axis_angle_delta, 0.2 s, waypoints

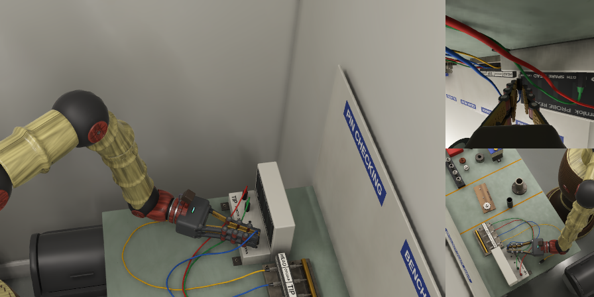R 719 117 88, 81 -58 -8, 58 82 -1, 12. Camera 355 -683 1400, 22 62 -75, 95 -31 3

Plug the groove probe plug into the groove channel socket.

position: 0.1 0.0 -0.3; rotation: 0.47 0.88 -0.01 0.5; gripper: 0.0
